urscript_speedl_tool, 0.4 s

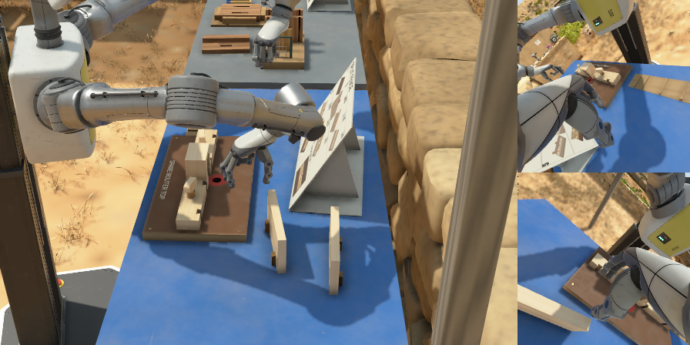R -35 1000 1517, -1 100 1, -100 -1 -5, 68, tips 12 9 134, 26 93 136, 7 93 136, -11 43 71. L 12 949 2092, 0 100 0, 55 0 84, 19, tips 16 -25 122, 17 -76 124, 7 -47 80, -11 -44 71. Camera 1923, -1 54 84, 100 1 0

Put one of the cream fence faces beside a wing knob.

speedl(in_tool([0.171, -0.117, 0.012, 0.00, 0.00, -0.10]), a=5) # right
rq_move(87) # right
set_thumb([0.000, 0.000, 0.000]) # right
set_index([0.000, 0.000, 0.000]) # right
set_middle([0.000, 0.000, 0.000]) # right
set_ring([0.000, 0.000, 0.000]) # right
speedl(in_tool([0.000, 0.000, 0.000, 0.00, 0.00, 0.00]), a=5) # left
rq_move(207) # left
set_thumb([0.000, 0.000, 0.000]) # left
set_index([0.000, 0.000, 0.000]) # left
set_middle([0.000, 0.000, 0.000]) # left
set_ring([0.000, 0.000, 0.000]) # left
